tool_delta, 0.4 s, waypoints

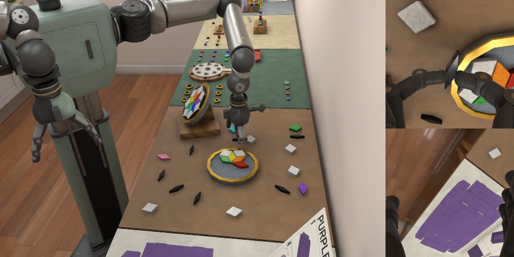R -354 523 712, 0 100 0, 87 0 50, 126, tips 0 -75 145, 23 74 147, 0 74 147, -23 74 147. L 107 793 1056, 1 100 3, 10 3 -99, 8, tips 0 15 129, 23 -91 138, 0 -11 131, -23 -86 141. Base. Camera 851, -4 57 82, 100 8 0

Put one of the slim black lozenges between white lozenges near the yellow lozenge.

R500500500500500500500 L470522512499499500492t500498499i500503502m500504498r500500500 B500500500
